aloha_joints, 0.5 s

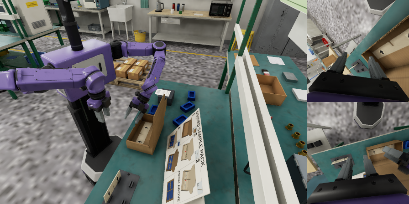R joints 137 46 57 121 -33 -92 76, 404 -152 296, 0 1 -100, -26 97 1, 35. L joints 92 43 73 111 -49 -52 23, 416 3 163, -15 -63 -76, 61 54 -57, 64. Torso joints 797. Base. Camera 916 -433 820, -48 61 -63, 79 61 0
[1.606, 0.751, 1.271, 1.939, -0.848, -0.904, 0.409, 0.68, 2.392, 0.795, 0.988, 2.120, -0.584, -1.613, 1.320, 0.37, 0.797, 0.000, 0.000, 0.000]

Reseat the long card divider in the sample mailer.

[1.738, 0.306, 1.105, 1.650, -1.019, -1.285, 0.444, 0.68, 2.392, 0.796, 0.986, 2.120, -0.587, -1.615, 1.320, 0.37, 0.798, 0.000, 0.000, 0.000]
